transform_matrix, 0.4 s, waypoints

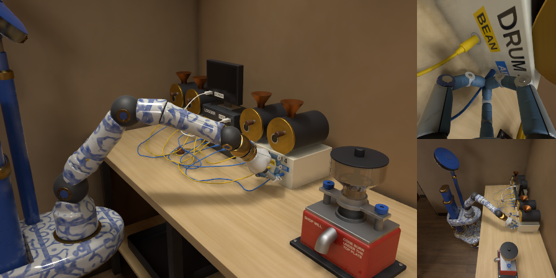R 666 -347 47, 73 -14 -67, 29 -82 49, 2, tips 0 -11 132, 5 3 129, -8 6 132. Base. Camera -172 -1164 599, 53 78 -34, 83 -56 -1
matrix: 0.615 0.289 0.733 0.666 0.553 -0.822 -0.140 -0.347 0.562 0.491 -0.665 0.047; gripper: 0.002; thumb: 0.000 -0.011 0.132; index: 0.005 0.003 0.129; middle: -0.008 0.006 0.132
base: 0.000 0.000 0.000

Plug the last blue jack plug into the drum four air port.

matrix: 0.615 0.289 0.733 0.666 0.553 -0.821 -0.140 -0.347 0.562 0.492 -0.665 0.047; gripper: 0.020; thumb: 0.000 -0.018 0.132; index: 0.015 0.009 0.133; middle: -0.015 0.009 0.132
base: 0.000 0.000 -0.001
